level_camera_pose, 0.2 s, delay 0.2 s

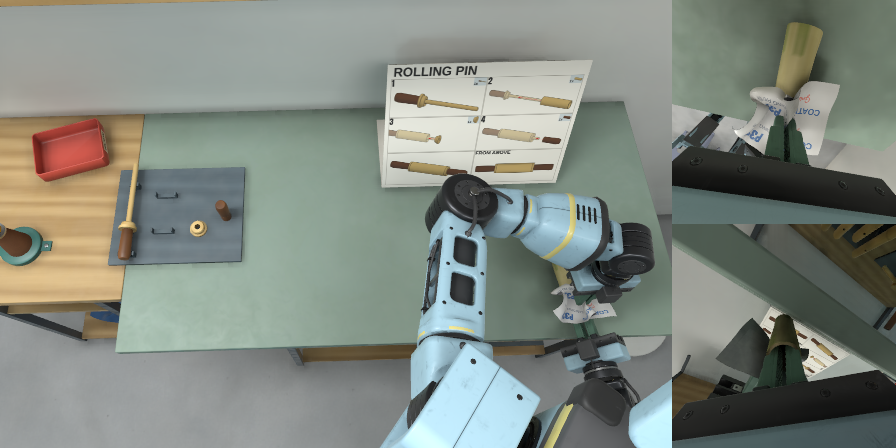R 515 1056 227, -8 19 98, -70 69 -19, 7. L 513 1026 243, 3 98 -19, 100 -1 8, 3. Base. Camera 1097, 0 93 37, 100 0 0
R629764307492519598430569481007 L628757311503598481600499508003 B500500500

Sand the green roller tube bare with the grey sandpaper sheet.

R628764307492519598434573481022 L627760323502598481600499508006
